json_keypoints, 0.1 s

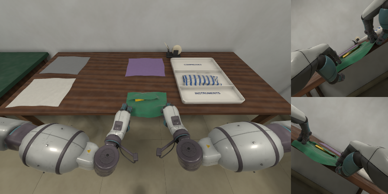R 567 -100 813, 66 9 -75, 74 8 67, 3, tips 21 42 153, 30 64 155, 5 66 155. L 555 94 795, 67 -6 -74, -73 8 -68, 42, tips 21 -28 153, 30 -90 154, 6 -91 154. Base. Head 0 49. Camera 232 0 1322, 66 0 -75, 0 -100 0
{"right": {"points": [487.9, -110.1, 902.6, 558.6, -100.6, 805.5, 575.6, -98.8, 820.7], "thumb": [21.4, 42.0, 153.5], "index": [29.8, 64.2, 155.2], "middle": [5.4, 66.3, 155.4]}, "left": {"points": [474.4, 101.1, 883.7, 532.3, 96.2, 774.3, 577.8, 91.5, 816.2], "thumb": [21.2, -27.9, 153.3], "index": [29.6, -89.9, 154.3], "middle": [5.7, -90.7, 154.3]}, "base": [0.0, 0.0, 0.000], "head": [0.003, 0.849]}

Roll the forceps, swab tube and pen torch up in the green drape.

{"right": {"points": [488.5, -110.4, 901.5, 560.0, -100.8, 805.1, 575.0, -99.2, 818.4], "thumb": [21.9, 47.4, 152.5], "index": [29.8, 58.6, 153.5], "middle": [5.5, 61.5, 154.3]}, "left": {"points": [479.5, 101.2, 880.7, 534.5, 96.5, 768.8, 584.9, 91.3, 814.6], "thumb": [21.3, -25.3, 153.2], "index": [29.6, -93.7, 153.7], "middle": [5.7, -94.2, 153.6]}, "base": [0.1, 0.0, 0.000], "head": [0.004, 0.848]}
